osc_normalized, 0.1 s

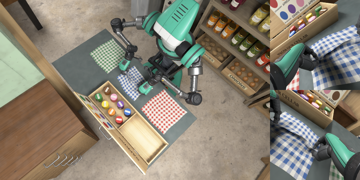R 491 -93 12, -1 15 -99, 100 3 0, 0, tips 16 38 122, 17 56 123, 7 44 68, -10 40 61, -21 40 55. L 507 97 15, 0 -14 -99, -100 3 0, 0, tips 16 -37 123, 20 -51 124, 7 -45 62, -10 -43 56, -22 -42 51. Base. Camera 922 387 1264, -29 -24 -93, -73 68 5

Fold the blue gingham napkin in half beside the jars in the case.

[0.000, 0.000, 0.000, 0.000, 0.000, 0.000, 0.97, -0.001, -0.007, 0.007, -0.005, 0.008, 0.010, 0.000, 0.000, 0.000, 0.000, 0.006, 0.002, 0.000, 0.004, -0.009, 0.000, 0.000, 0.000, 0.000, 0.000, 0.000, 1.00, 0.000, 0.000, 0.000, 0.000, 0.000, 0.000, 0.000, 0.000, 0.000, 0.000, 0.000, 0.000, 0.000, 0.000, 0.000, 0.000, 0.000, 0.000]
